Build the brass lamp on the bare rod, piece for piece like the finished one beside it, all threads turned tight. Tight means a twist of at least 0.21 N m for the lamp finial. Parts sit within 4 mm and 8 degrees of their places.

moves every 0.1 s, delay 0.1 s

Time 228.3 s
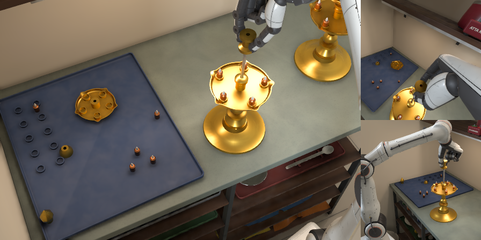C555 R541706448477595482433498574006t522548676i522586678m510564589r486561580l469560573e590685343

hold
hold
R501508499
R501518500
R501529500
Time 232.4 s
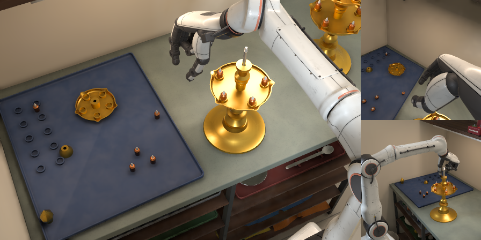C555 R496739456475596484444499583022t521536677i522597678m509562606r486557594l470556585e587685350

R456527515501504501500
R456526515501505501500
R456527514501505502500
R456528515502504502500
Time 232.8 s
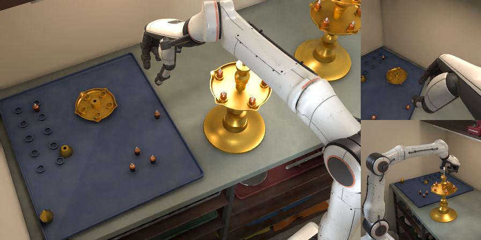C555 R479750462475596485448499586022t521536677i522597678m509562606r486557594l470556585e578687362

R456527515501504501500
R456526515501505501500
R455527514501505501500
R459529511501504501500
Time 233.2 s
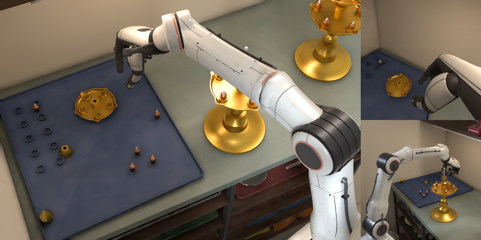C555 R457764469474596487454499589022t521536677i522597678m509562606r486557594l470556585e565693373

R464531507501503502500
R472530502
R482525498i501500500
R491516497501501501500
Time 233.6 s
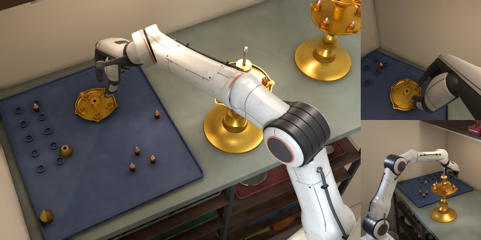C555 R446775470473596488456499590022t521536677i522597678m509562606r486557594l470556585e556698378

R497507498
Ri499499500
R502499501
hold
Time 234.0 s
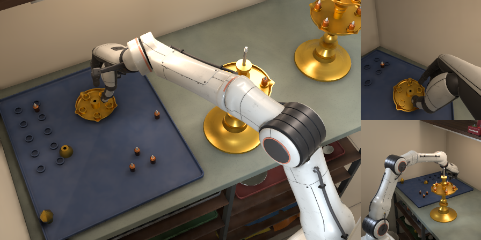C555 R445777469473596489456498590022t521536677i522597678m509562606r486557594l470556585e555698378

R499502499
R494508497
R491514495
R489519495
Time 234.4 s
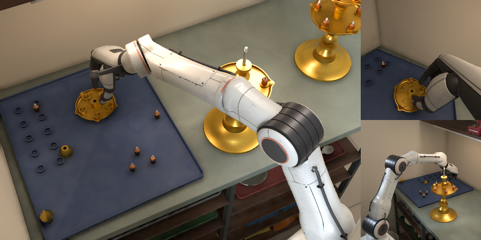C555 R443780468473596489456498590022t521536677i522597678m509562606r486557594l470556585e554699379

R490520495
R494517496501501500500
R499510498
hold
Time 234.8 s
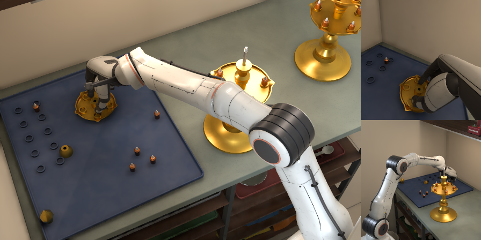C555 R440787467473596490457498590022t522536677i522597678m509562606r486557594l470556585e551701380

R501502500t500505500i500495500
hold
Rt499505500i500494500
Rt499505500i500494500
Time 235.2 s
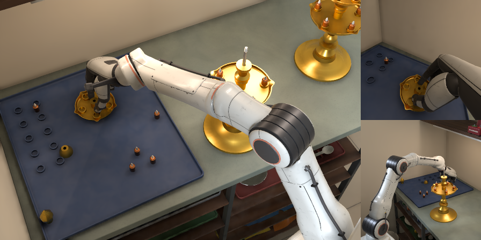C555 R439787467473596489457498590015t522541677i522593679m509562606r486557594l470556585e551701380

Ri500499500
Rt499504500i499500499
Rt500504500
Rt500504500
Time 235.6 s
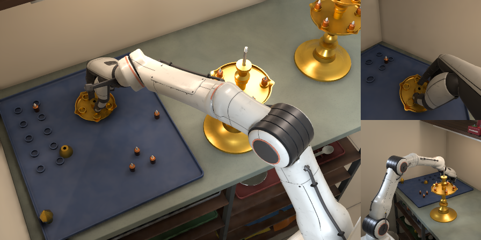C555 R439788467473596489457498590010t521546677i522591678m509562606r486557594l470556585e551701380

Rt501506498i501493498m500500498r500500499l500500499
Rt501512496i502485496m500499495r500500496l500500496
Rt502518494i503479494l501500496
Ri503482495m500500495r500500496l501501496
